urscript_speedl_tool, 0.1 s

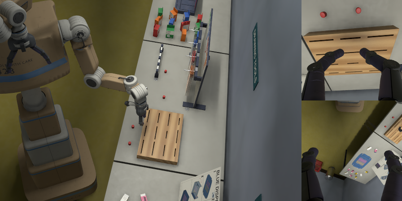R -388 1027 859, 3 100 -9, 93 0 35, 126, tips 0 -74 146, 0 74 147. L 71 1581 984, 14 99 -3, 20 0 98, 30, tips 0 24 146, 0 -23 147. Base. Camera 1729, 6 82 57, 100 -7 0

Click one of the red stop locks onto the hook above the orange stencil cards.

speedl(in_tool([0.000, 0.000, 0.000, 0.00, 0.00, 0.00]), a=5) # right
rq_move(0) # right
set_thumb([0.000, 0.000, 0.000]) # right
set_index([0.000, 0.000, 0.000]) # right
speedl(in_tool([0.118, -0.159, 0.145, -0.05, 0.30, -0.13]), a=5) # left
rq_move(194) # left
set_thumb([0.000, 0.000, 0.000]) # left
set_index([0.000, 0.000, 0.000]) # left
set_base([0.000, 0.000, 0.00])
